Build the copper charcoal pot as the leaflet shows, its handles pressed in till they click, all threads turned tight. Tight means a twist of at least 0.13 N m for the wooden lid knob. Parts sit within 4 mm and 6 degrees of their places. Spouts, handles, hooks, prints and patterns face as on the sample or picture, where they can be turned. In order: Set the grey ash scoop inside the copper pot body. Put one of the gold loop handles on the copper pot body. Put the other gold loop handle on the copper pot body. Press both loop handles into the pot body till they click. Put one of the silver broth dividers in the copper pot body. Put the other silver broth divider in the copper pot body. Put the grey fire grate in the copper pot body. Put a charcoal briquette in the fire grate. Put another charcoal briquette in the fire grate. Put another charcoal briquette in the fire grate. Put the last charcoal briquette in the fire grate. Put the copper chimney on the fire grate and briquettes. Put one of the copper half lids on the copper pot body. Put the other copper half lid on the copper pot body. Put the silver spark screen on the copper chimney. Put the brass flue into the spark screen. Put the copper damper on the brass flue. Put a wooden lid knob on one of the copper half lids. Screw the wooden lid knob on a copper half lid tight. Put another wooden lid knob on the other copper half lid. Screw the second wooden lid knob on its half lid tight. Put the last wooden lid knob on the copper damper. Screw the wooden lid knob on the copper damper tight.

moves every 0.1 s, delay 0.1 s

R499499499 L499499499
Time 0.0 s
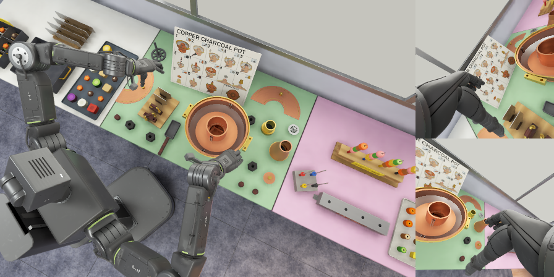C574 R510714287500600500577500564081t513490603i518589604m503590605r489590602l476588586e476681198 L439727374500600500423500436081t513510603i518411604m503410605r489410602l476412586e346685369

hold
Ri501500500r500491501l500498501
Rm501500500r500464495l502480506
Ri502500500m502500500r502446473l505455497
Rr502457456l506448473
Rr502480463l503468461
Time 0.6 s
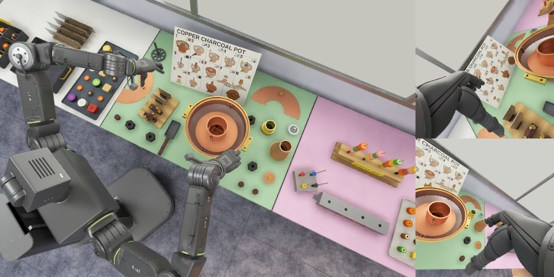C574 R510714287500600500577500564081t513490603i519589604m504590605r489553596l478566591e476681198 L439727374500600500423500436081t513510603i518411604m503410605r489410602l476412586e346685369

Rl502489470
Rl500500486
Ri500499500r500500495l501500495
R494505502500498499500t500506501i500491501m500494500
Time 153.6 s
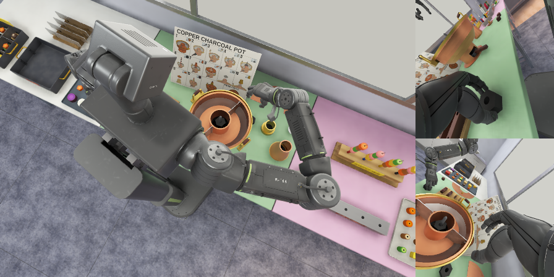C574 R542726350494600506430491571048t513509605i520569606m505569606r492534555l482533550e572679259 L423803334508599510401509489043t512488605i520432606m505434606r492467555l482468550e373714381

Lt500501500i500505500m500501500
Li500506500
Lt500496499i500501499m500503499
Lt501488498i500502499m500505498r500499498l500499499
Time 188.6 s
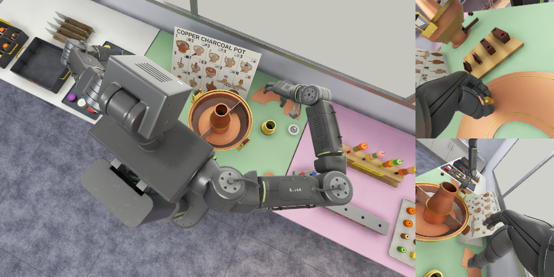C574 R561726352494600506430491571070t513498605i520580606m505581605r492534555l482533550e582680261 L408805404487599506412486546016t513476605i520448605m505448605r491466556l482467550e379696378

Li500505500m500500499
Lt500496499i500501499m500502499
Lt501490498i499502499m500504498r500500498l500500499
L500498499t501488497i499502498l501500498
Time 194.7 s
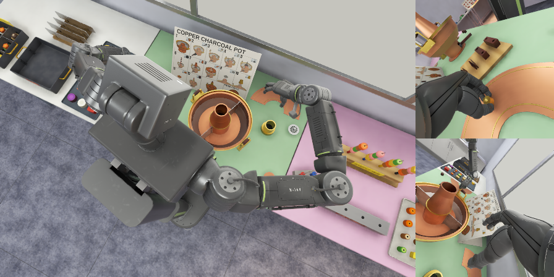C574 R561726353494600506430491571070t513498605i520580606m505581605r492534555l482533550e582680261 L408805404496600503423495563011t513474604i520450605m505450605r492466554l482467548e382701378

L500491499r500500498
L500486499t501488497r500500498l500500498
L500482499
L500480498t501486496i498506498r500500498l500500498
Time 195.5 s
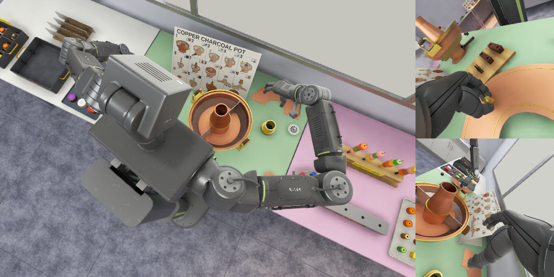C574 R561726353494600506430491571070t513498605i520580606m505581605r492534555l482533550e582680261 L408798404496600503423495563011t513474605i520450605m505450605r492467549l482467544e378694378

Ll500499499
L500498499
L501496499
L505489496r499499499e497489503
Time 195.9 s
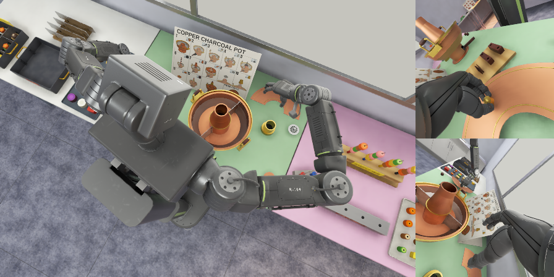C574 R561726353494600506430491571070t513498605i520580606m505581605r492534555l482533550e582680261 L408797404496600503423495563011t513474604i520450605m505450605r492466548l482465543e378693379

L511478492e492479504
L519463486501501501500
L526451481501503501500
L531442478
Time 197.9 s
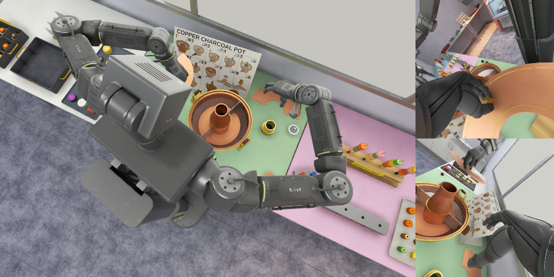C574 R561726353494600506430491571070t513498605i520580606m505581605r492534555l482533550e582680261 L467729366494600507435491576011t513474604i520450605m505450605r491465547l482465543e383680388

L561492458501504500500e581519524
L560495458501503500500e584508519
L560498458501504500500e585499514
L560500458501504500500e584498506
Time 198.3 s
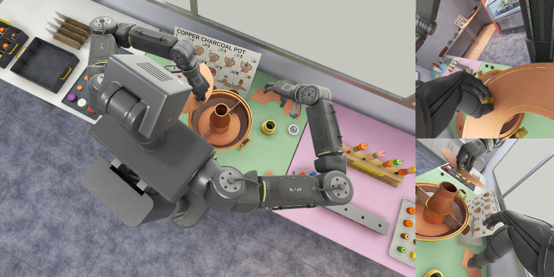C574 R561726353494600506430491571070t513498605i520580606m505581605r492534555l482533550e582680261 L490726352494600508439490579011t513474604i520450605m505450605r491465547l482465543e416689397

L560502459501504499500e582500497
L560504458500504499500e579504488
L559506458500504499500
L558510458500503500500
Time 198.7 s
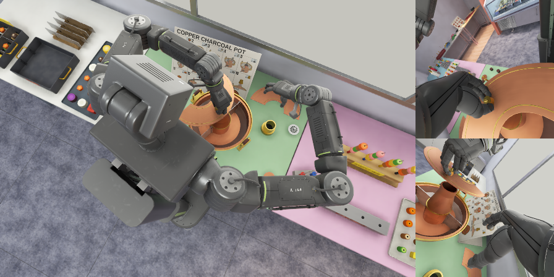C574 R561726352494600506430491571070t513498605i520580606m505581605r492534555l482533550e582680261 L510727339494599509443489582011t513474604i520450605m505450605r491465547l482465543e443689395

L555517460500503500500
L545531466
L532544474500501499500
L513549489
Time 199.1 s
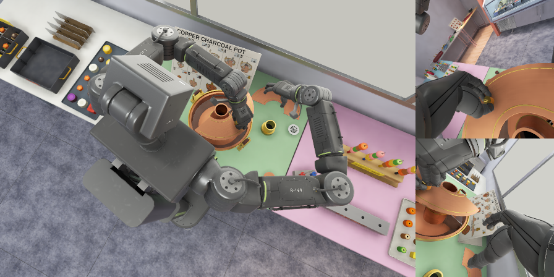C574 R561726352494600506430491571070t513498605i520580606m505581605r492534555l482533550e582680261 L526732327493599509446489583011t513474604i520450605m505450605r491465547l482465543e459692387

L497546503
L487536512
L485525514
L490514509
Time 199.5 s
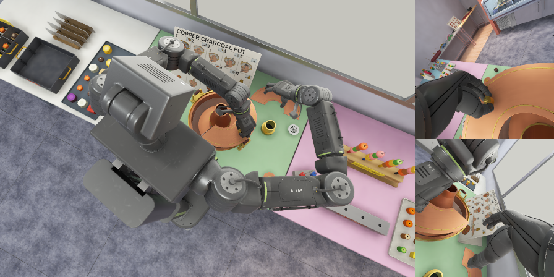C574 R561726352494600506430491571070t513498605i520580606m505581605r492534555l482533550e582680261 L528749326494599509446489584011t512474604i520450605m505450605r491465547l482465543e457700384

L495506504
L498501501
hold
hold
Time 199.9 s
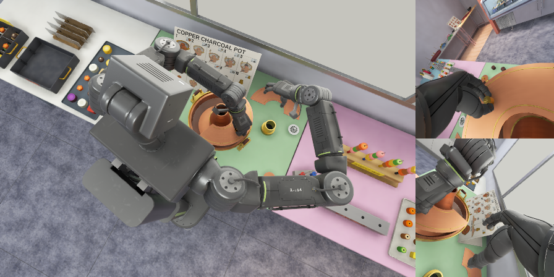C574 R561726352494600506430491571070t513498605i520580606m505581605r492534555l482533550e582680261 L527751328495599509446489583011t512474604i520450605m505450605r491465547l482465543e456701384

hold
hold
hold
L497499500
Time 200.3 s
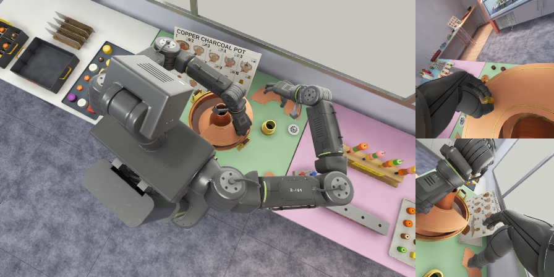C574 R561726352494600506430491571070t513498605i520580606m505581605r492534555l482533550e582680261 L527751328495599509446490583011t512474604i520450605m505450605r491465547l482465543e456701384

hold
hold
hold
Lt502483494i499507498r500499500
hold
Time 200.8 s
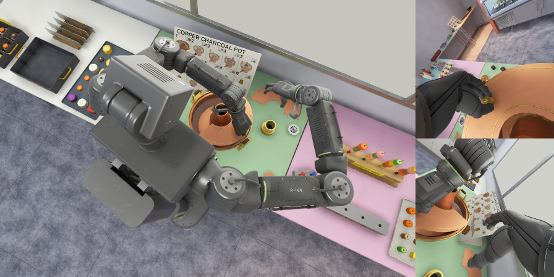C574 R561726352494600506430491571070t513498605i520580606m505581605r492534555l482533550e582680261 L526751328495599509446490583011t512474604i520450605m505450605r491465547l482465543e455701384

hold
L499503498500500498500
L500509497500500497500
L501514496499500496500
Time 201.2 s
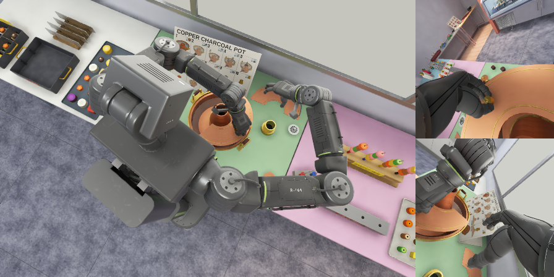C574 R561726352494600506430491571070t513498605i520580606m505581605r492534555l482533550e582680261 L527752328496600509446490583011t513474604i521450605m505450605r491464547l482465543e455702384

L501516496499500496500
L500515497
L499514498500500498500
L499509499
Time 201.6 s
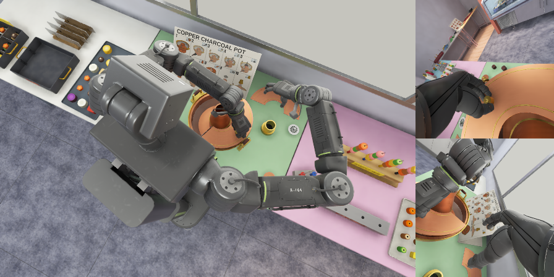C574 R561726352494600506430491571070t513498605i520580606m505581605r492534555l482533550e582680261 L527757327499600508446493584011t513474604i521450605m505450605r491464547l482465543e454705383

hold
hold
hold
hold
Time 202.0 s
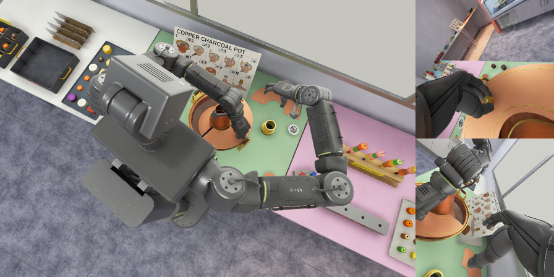C574 R561726352494600506430491571070t513498605i520580606m505581605r492534555l482533550e582680261 L528760327500600508445493584011t513474604i521450605m505450605r491464547l482465543e454706382

L498499500
L498500500499500501500
L498500500498500501500
L499501500
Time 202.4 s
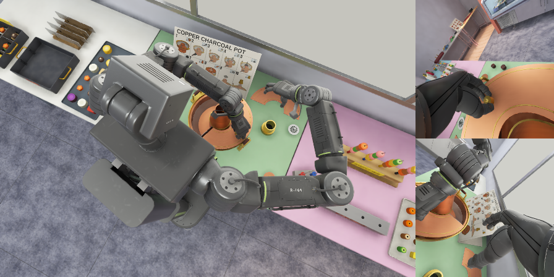C574 R561726352494600506430491571070t513498605i520580606m505581605r492534555l482533550e582680261 L527760327500600507445494584011t513474604i521450605m505450605r491464547l482465543e454706382

L499504500
L498507500
L497508501500500501500
L496508502501500501500
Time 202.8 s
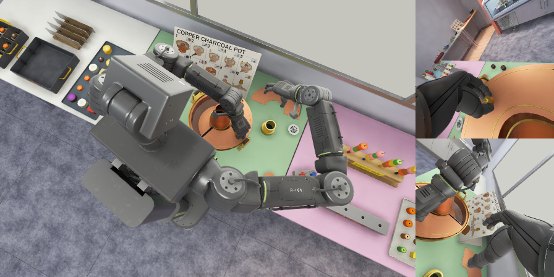C574 R561726352494600506430491571070t513498605i520580606m505581605r492534555l482533550e582680261 L527762327499600506446495584011t513474604i521450605m505450605r491464547l482465543e453707381

L495507503502500502500
L496507503502500502500
L497507502502500503500
L498507501502500503500
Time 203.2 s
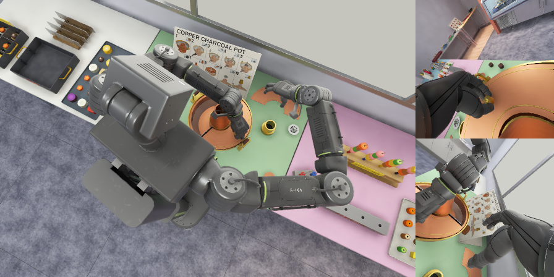C574 R561726352494600506430491571070t513498605i520580606m505581605r492534555l482533550e582680261 L527765328497600507446492584011t513473604i521450605m505450605r491464547l482465543e453708381

Le506497499
hold
hold
hold
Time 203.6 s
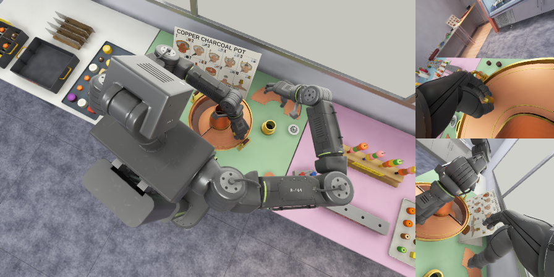C574 R561726352494600506430491571070t513498605i520580606m505581605r492534555l482533550e582680261 L526766328495599509446490583011t513473604i521450605m505450605r491464547l482465543e454707381

hold
L498499499500501500500t501492498i499504499m500504499
Lt500499500i500501500m500501500
Lt500501500i500499500m500499500
L499497500t500501500i500498500m500498500
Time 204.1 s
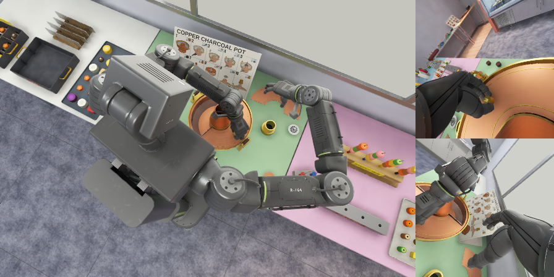C574 R561726352494600506430491571070t513498605i520580606m505581605r492534555l482533550e582680261 L526766328495599509446490584012t513474605i521449606m505450605r491464547l482465543e455707380

L499490500t500502500i500498500m500497500
L499481500t500502500i500497500m500497500
L498472500t500503500i500497500m500497500
L498465500t500501500i500497500r500501502l500500501
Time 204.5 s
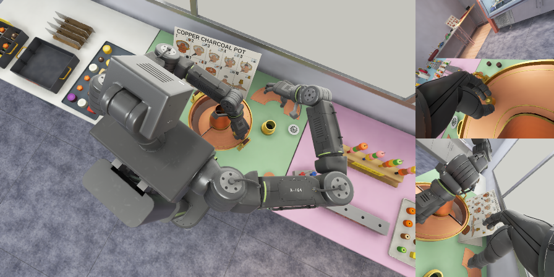C574 R561726352494600506430491571070t513498605i520580606m505581605r492534555l482533550e582680261 L526764328495599509447490584017t513476605i521447606m505447605r491464547l482465543e455706381

L498457503i499498500m500498500r500502505l500502504
L498449507r500500504l500501503
L497443514r500500502
L496440520r500500502l501501503
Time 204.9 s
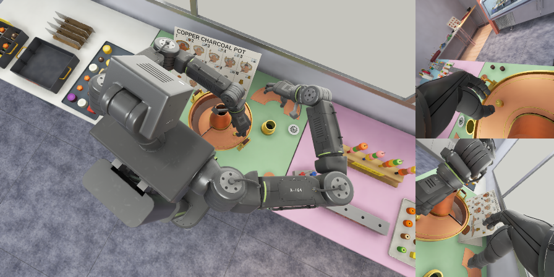C574 R561726352494600506430491571070t513498605i520580606m505581605r492534555l482533550e582680261 L526749329495599509447490584021t513477605i520444606m505444605r491465551l481466546e455698386

L494443529
L494449537
L493463547r500500502l500500502e482468520
L492477552e479469519
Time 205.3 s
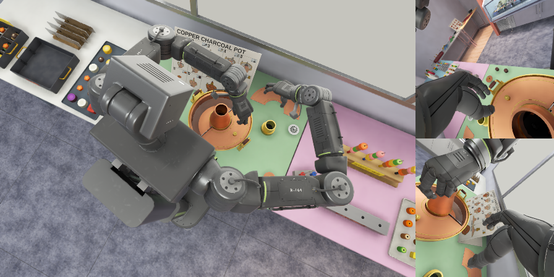C574 R561726352494600506430491571070t513498605i520580606m505581605r492534555l482533550e582680261 L525732337495599509446490584021t513477605i520444606m505444605r491466553l482467548e453691391

L493489549r500500502
L494495540
L496498525
hold
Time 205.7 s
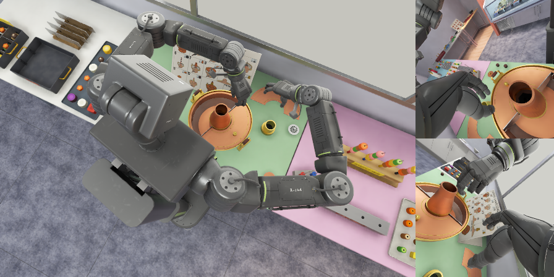C574 R561726352494600506430491571070t513498605i520580606m505581605r492534555l482533550e582680261 L523727353495600508447490584021t513477605i520444606m505444605r491466555l482467550e446683396

hold
hold
hold
hold
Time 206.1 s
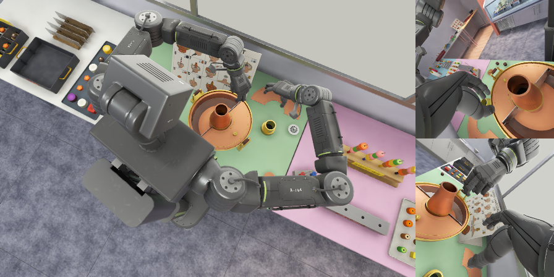C574 R561726352494600506430491571070t513498605i520580606m505581605r492534555l482533550e582680261 L523726356495599509447490584021t513477605i520444606m505444605r491466555l482467550e445683396

B500500501
B502498508
B504495522
B508491538
B510488553
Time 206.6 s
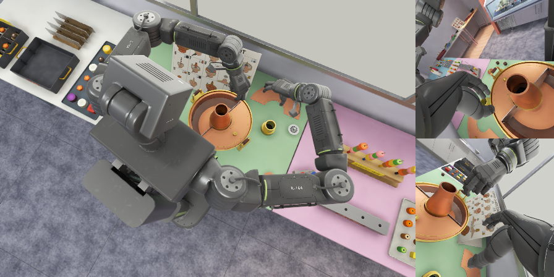C574 R559726356494600506427491568070t513498605i520580606m505581605r492534555l482533550e585680268 L521726358494599509443490582021t513477605i520444606m505444605r491466555l482467550e441683396

B513485564
B514484571
B516484574
B515484574
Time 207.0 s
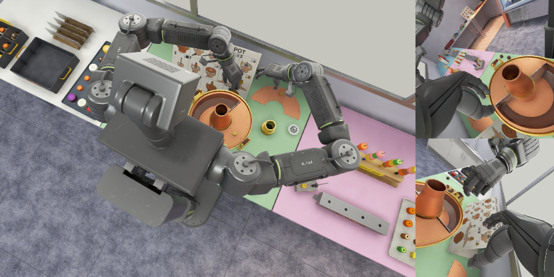C574 R553726373493600505417491556070t513498605i520580606m505581605r492534555l482533550e591680287 L515726369493599507431490572021t513477605i520444606m505444605r491466555l482467550e431683393

B514485569
B512486560
B510489548
B507492534
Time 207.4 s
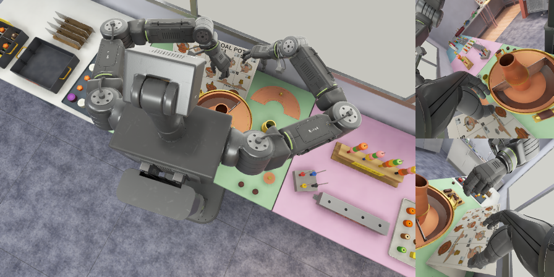C574 R541726391492600503408491538070t513498605i520580606m505581605r492534555l482533550e595680315 L505726380492599506418490557021t513477605i520444606m505444605r491466555l482467550e417683387

B503496517
hold
hold
hold
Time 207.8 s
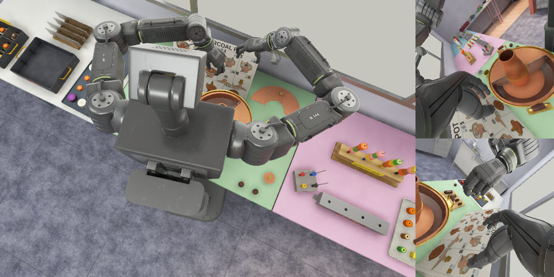C574 R537726396492600503406491533070t513498605i520580606m505581605r492534555l482533550e595680323 L501726383491599505415490552021t513477605i520444606m505444605r491466555l482467550e413683385

hold
hold
R505507496500503500500t500503500i500497500m500496500
R512515490500508499500t500509500i500492500m500490500
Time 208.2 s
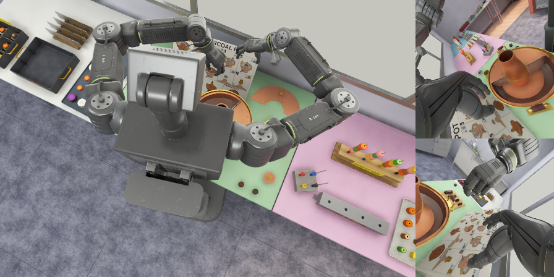C574 R537726396492600503406491533070t513498605i520580606m505581605r492534555l482533550e595680323 L501726383491599505415490552021t513477605i520444606m505444605r491466555l482467550e413683385

R522527481500516498500t500511500i500489500m500488500
R529536474499523498500t500510500i500490500m500488500
R535544470499528498500t500510500i500490500m500488500
R537547470498531498500t500510500i500489500m500493500
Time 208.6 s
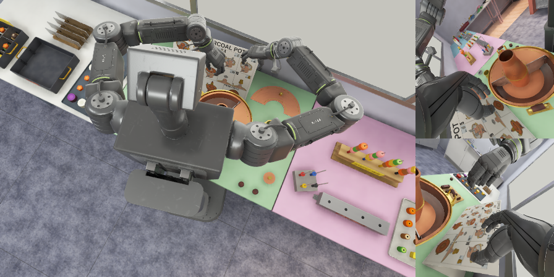C574 R543733392494600504411493546049t513508605i520570606m505569605r492534555l482533550e599681316 L501726383491599505415490552021t513477605i520444606m505444605r491466555l482467550e413683385

R539550474498532497500t500509500i500494500m500495500
R540551479498532498500t500503500i500495500m500497500
R541552485498532498500t500503500
R542553491498532498500t500505499i499495499m500497499
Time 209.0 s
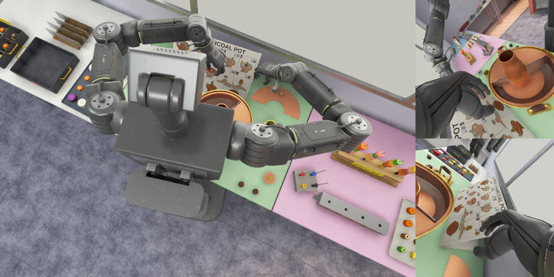C574 R558752383497600503437496577030t513518605i520560606m505560605r492534555l482533550e602682301 L501726383491599505415490552021t513477605i520444606m505444605r491466555l482467550e413683385

R543553498497532498500t500502500i500499500m500499500
R544552504497532498500
R545550512497532498500t500499500
R545547519498532498500
